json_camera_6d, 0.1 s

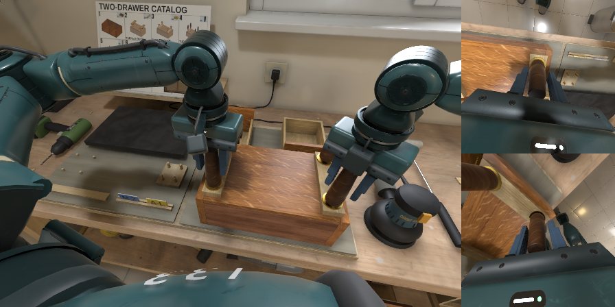R 210 60 400, 0 71 71, 70 50 -50, 39. L -38 24 433, 0 71 70, -96 -21 21, 39. Base. Head 26 45. Camera 540, 0 -71 -71
{"right": {"position": [0.210, 0.060, 0.400], "rotation": [0.710, -0.497, 0.499, 0.704, 0.505, -0.499], "gripper": 0.039}, "left": {"position": [-0.038, 0.024, 0.433], "rotation": [-0.294, 0.672, -0.680, -0.956, -0.205, 0.211], "gripper": 0.039}, "base": [0.000, 0.000, 0.000], "head": [0.455, 0.787]}

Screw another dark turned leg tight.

{"right": {"position": [0.210, 0.059, 0.401], "rotation": [0.263, -0.682, 0.683, 0.965, 0.188, -0.183], "gripper": 0.039}, "left": {"position": [-0.038, 0.024, 0.433], "rotation": [0.232, 0.684, -0.692, -0.973, 0.161, -0.167], "gripper": 0.039}, "base": [0.000, 0.000, 0.000], "head": [0.455, 0.787]}
